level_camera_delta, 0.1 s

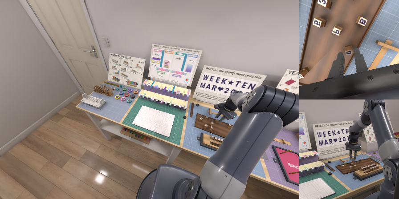R 516 636 411, 0 100 1, -26 -1 96, 24. Base. Camera 686, 0 72 69, 100 0 0

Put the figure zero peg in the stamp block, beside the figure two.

R500507499 B500500500
